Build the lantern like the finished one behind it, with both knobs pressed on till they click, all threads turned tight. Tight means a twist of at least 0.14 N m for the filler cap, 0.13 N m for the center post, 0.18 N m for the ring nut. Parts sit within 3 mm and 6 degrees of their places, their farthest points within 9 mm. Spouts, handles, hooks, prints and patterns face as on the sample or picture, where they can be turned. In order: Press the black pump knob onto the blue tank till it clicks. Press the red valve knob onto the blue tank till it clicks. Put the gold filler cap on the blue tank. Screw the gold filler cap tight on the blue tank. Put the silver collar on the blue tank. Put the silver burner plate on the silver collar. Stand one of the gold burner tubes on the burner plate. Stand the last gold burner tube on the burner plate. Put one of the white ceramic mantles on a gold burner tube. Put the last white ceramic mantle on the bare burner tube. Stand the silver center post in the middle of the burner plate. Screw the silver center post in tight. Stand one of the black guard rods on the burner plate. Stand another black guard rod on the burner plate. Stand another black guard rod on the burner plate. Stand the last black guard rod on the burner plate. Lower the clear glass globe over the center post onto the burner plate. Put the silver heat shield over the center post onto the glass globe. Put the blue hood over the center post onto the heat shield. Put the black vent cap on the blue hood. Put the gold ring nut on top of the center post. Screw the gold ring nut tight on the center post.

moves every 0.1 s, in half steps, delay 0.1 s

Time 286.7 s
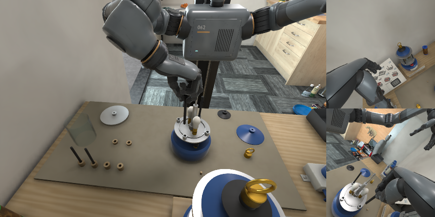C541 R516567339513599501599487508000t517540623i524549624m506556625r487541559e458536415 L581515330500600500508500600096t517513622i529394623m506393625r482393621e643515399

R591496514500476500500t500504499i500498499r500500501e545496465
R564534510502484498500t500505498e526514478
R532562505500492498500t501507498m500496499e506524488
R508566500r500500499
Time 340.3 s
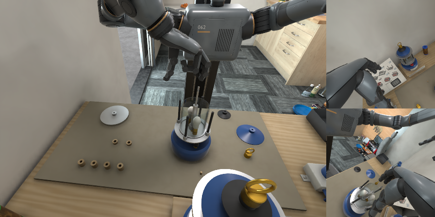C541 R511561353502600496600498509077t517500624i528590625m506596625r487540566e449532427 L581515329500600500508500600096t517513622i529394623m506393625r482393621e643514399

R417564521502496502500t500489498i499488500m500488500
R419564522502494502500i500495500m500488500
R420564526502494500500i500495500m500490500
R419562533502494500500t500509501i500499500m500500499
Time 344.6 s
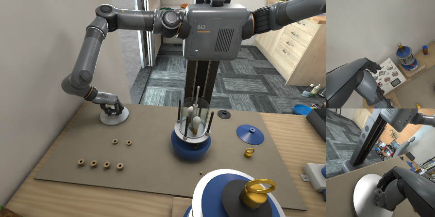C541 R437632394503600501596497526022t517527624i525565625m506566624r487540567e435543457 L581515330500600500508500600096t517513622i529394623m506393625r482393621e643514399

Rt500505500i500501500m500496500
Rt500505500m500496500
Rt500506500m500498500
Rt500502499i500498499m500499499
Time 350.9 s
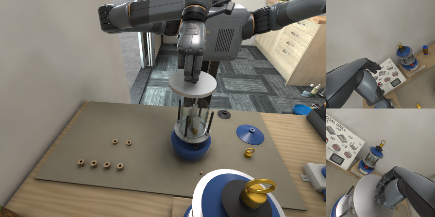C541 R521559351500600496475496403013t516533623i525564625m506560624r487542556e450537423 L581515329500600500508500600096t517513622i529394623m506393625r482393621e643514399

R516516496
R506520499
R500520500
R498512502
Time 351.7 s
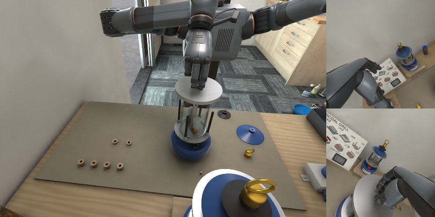C541 R525564350501600496474496403013t516533623i525564625m506560624r487542556e453540420 L581515330500600500508500600096t517513622i529394623m506393625r482393621e643514399

R500546502t504521492i499487495m500491496r500501500
R498552502
R498550500
R500542500
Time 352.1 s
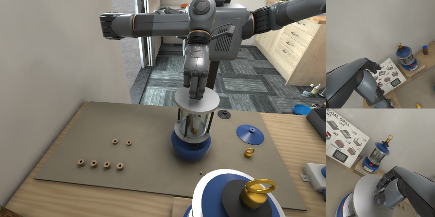C541 R525574350501600496474496403013t517533623i525564624m506560624r486543556e451542420 L581515329500600500508500600096t517513622i529394623m506393625r482393621e643514399

R500532502
R500522502t502516495i499490497m500493498
R500510500t501506498i500497499m500498499
Rt500499500i500501500m500501500
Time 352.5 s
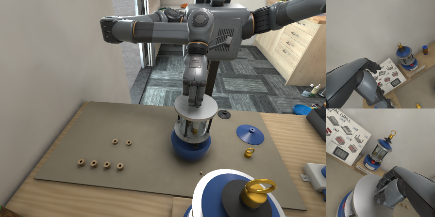C541 R525580350501600495474496403013t518533623i525564625m506560624r486543556e451546421 L581515329500600500508500600096t517513622i529394623m506393625r482393621e643514399

Rt500499500i500501500m500501500
Rt500498500i500502500m500502500
Rt500498500i500502500m500502500
Rt500493500i501506500m500507500r500499502
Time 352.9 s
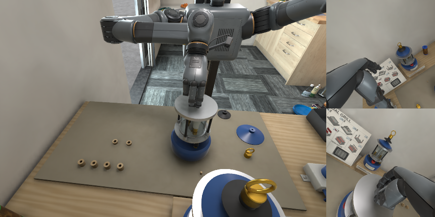C541 R525580350501600496474496403017t518531623i525566625m506562624r486543556e451546421 L581515330500600500508500600096t517513622i529394623m506393625r482393621e643514399

Rt500489500i501507500m500510500r500499505
Rt499488500i500504500r500497506
Rt499489500i500502500r500498506
Rt499492500r500499505
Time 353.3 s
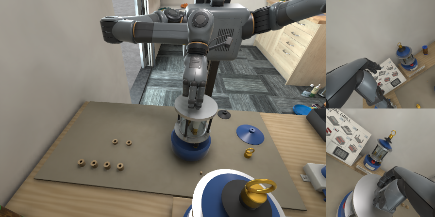C541 R525580350501600496474496403034t517521623i526572625m506572624r487540562e451546421 L581515330500600500508500600096t517513622i529394623m506393625r482393621e643514399

Rr500500504
Rt500498501
Rt500508500i500497500m500498500
Rt501518498i499492499m500493499r500500498
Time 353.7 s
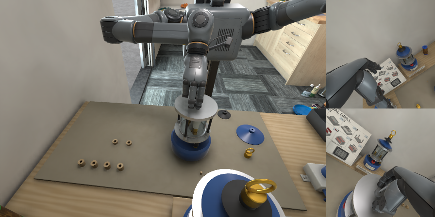C541 R525580350501600496474496403040t517516623i526573625m506572624r487540566e451546421 L581515330500600500508500600096t517513622i529394623m506393625r482393621e643514399

Rt502527494i499488497m500490497r500500497
Rt502520496i499492498m500493498
Rt501507499i500495499m500495499r500500497
Rt500500501i500496500m500499501r500500497
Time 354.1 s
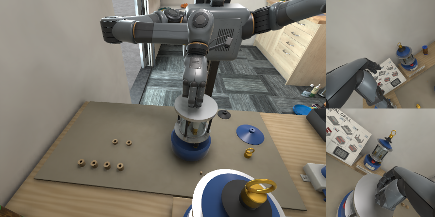C541 R525581350501600496475496403015t517534621i525566624m506564622r487540564e451546421 L581515330500600500508500600096t517513622i529394623m506393625r482393621e643514399

R498488500t500496501i500498500m500501501
R500468500t500496501m500502501r500500497
R502444502t500499501i500497500m500500501r500501498
R509424502500498500500t500494501i500504500m500505501r500500506
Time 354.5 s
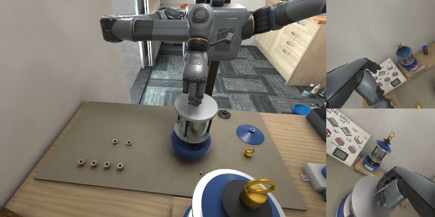C541 R524576350501600496474496403018t517530623i525565624m506565623r487540560e451545421 L581515329500600500508500600096t517513622i529394623m506393625r482393621e643514399

R530442507500494500500t500491501i501508501m500508501r500500507e519472483
R564490512500488500500t500489501i501511501m500510501
R587532515500484502500
R594548516500484502500t500496500
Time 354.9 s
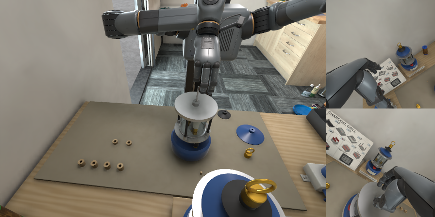C541 R534569352501600496480496402036t517521624i526573625m506573625r487540566e455541417 L581515330500600500508500600096t517513622i529394623m506393625r482393621e643514399

R596550517500484500500
R595550520500484500500e554516457
R593548520500482500500
R592548518500482500500
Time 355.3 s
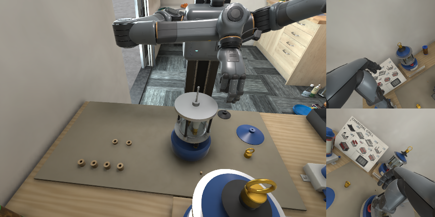C541 R555580356501600496493496400040t517519624i526575625m506575625r487540566e466545406 L581515329500600500508500600096t517513622i529394623m506393625r482393621e643514399

R590550517500484500500
R592550518500484500500
R590550519500484500500
R588554517498484500500e565518479
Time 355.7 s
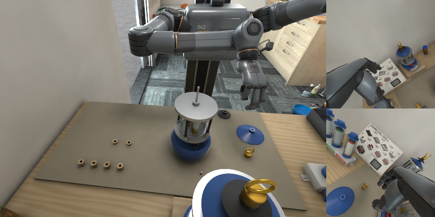C541 R575590360501600497505497400040t517518624i526575625m506575625r487540566e480550399 L581515329500600500508500600096t517513622i529394623m506393625r482393621e643514399

R577562515498486500500e558522485
R560572511500488500500e547530491
R539578508500492500500e532536497
R521580503500496498500e518536500
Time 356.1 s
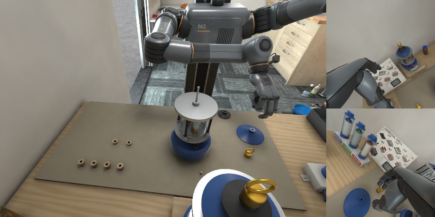C541 R590604363500600497515497401040t517518624i526575625m506575625r487540566e494555395 L581515330500600500508500600096t517513622i529394623m506393625r482393621e643514399

R509570502e511534502
R500552500e505526503
R498534500e500514502
R500514500e498504500
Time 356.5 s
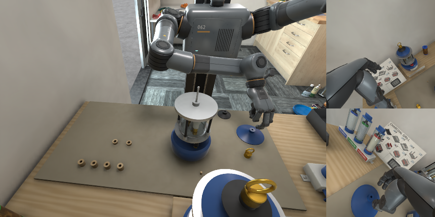C541 R592618363500600497516497401040t517518624i526575625m506575625r487540566e497562395 L581515329500600500508500600096t517513622i529394623m506393625r482393621e643514399

Re500502500
hold
hold
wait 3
R500516500
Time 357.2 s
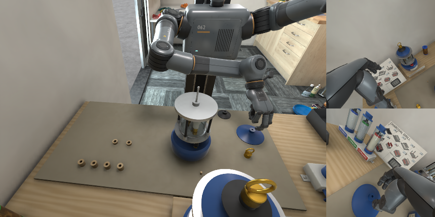C541 R592619363501600496516496401040t517518624i526575625m506575625r487540566e497563395 L581515330500600500508500600096t517513622i529394623m506393625r482393621e643515399

R502532500
R502540500
R502538502t500502500i500498500m500499500
R500532500t500508499i500496499m500497499
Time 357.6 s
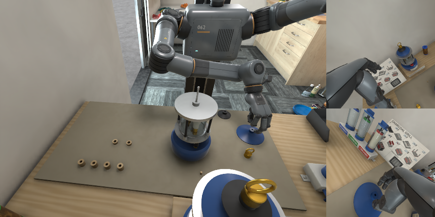C541 R592625363501600497516496401040t517518624i526575625m506575625r487540566e497566396 L581515330500600500508500600096t517513622i529394623m506393625r482393621e643515399

R500524500t500502500i500498500m500498500
Ri500499500
R500504500
hold
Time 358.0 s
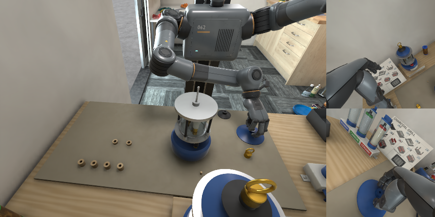C541 R593630363501600496516496401034t517522624i526573625m506573625r487540566e498568396 L581515330500600500508500600096t517513622i529394623m506393625r482393621e643515399

Rt500505500i499494500m500495500
Rt500505500
Rt500505500i499494500m500494500
Rt500504500i499494500m500494500
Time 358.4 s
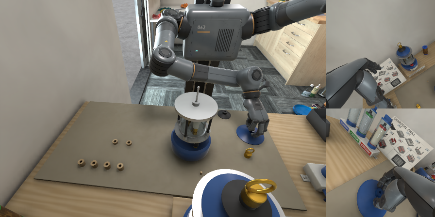C541 R593630363501600496516496401028t517524624i525569625m506569625r487540566e498568396 L581515330500600500508500600096t517513622i529394623m506393625r482393621e643515399

Rt500504500i499494500m500494500
Rt500504500i499494500m500494500
Rt500504500i499493500m500494500
Rt500499500i500499500m500494500
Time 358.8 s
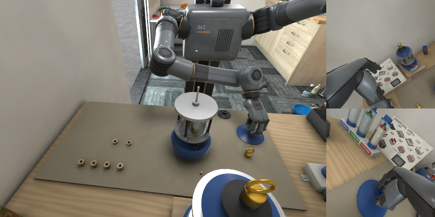C541 R593630363501600496516496401018t517528624i525562625m506563625r487540566e498568396 L581515330500600500508500600096t517513622i529394623m506393625r482393621e643515399

Rt500500499i500500499m500494499
Rt500504499i500499499m500498499
Rt501514497i499492498m500496498r500500499
Rt502522494i499488497m500493496r500500497
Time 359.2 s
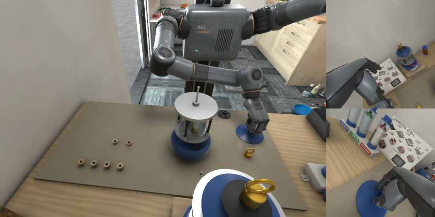C541 R593630363501600496516496401018t517526624i525561625m506559625r487540566e498568396 L581515330500600500508500600096t517513622i529394623m506393625r482393621e643515399

Rm500491496
Rt502521494i499488496r500500497
Rr500500497
Rt503522493i499488496
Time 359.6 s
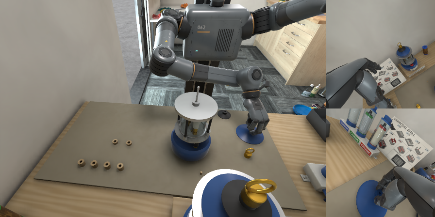C541 R593630363501600496516496401014t516528624i525559625m506559625r487540563e498568396 L581515330500600500508500600096t517513622i529394623m506393625r482393621e643515399

Rm500491496r500500497
Rt503523493r500500497
Ri499487495
Rr500501498
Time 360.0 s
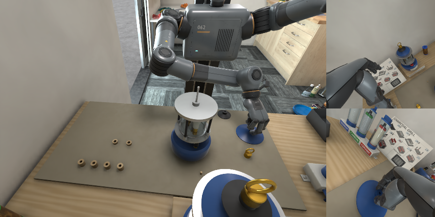C541 R593630363501600496516496401014t516528624i525559625m506559625r487540559e498568396 L581515330500600500508500600096t517513622i529394623m506393625r482393621e643515399

Rt504525492i499486495m500490496r500501498
hold
Rt504526491i499486495m500489495r500501499
R500490500
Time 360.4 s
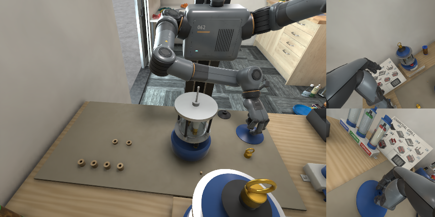C541 R593630363501600496516496401014t516528624i525559625m506559625r487541557e498568396 L581515330500600500508500600096t517513622i529394623m506393625r482393621e643515399

R500470500e497480497
R500442500e494464493
R500416502
R498400502
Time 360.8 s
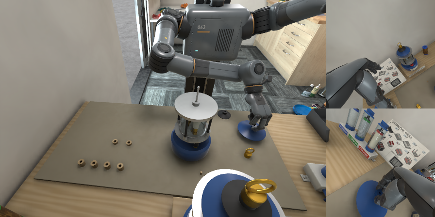C541 R592621363501600496516496401014t516529624i525559625m506559625r487542557e497564395 L581516329500600500508500600096t517513622i529394623m506393625r482393621e643514399

R498394500
R489394498500500502500i499484494m500490495r500501499e489452498
R474396496500502502500e480448501 Le502498500
R455406492500504500500e462454506 Le498502500
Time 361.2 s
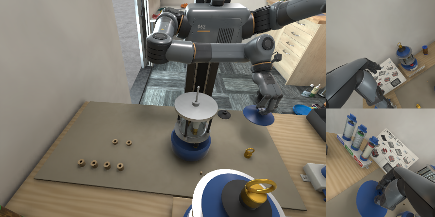C541 R591598363500600496516496401014t516529624i525559625m506559625r486543556e495555395 L581515329500600500508500600096t517513622i529394623m506393625r482393621e643514399

R438416489500506500500e447462512
R423422485500506500500
R414432484500508502500
R414436484502508500500
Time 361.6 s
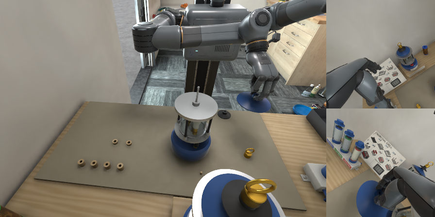C541 R576581360501600496512496401014t516529624i525559625m506559625r486543556e485546397 L581515329500600500508500600096t517513622i529394623m506393625r482393621e643514400

R414436483502508500500
R414436483500508502500
R416436482500508502500
R416436482500508500500e449472538
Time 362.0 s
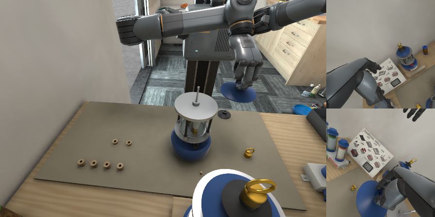C541 R557567356500600497506497400014t516529624i525559625m506559625r486543556e471542404 L581515329500600500508500600096t517513622i529394623m506393625r482393621e643514399

R414436483500508500500
R414436484500508502500
R412436483500508502500
R420456483500506500500
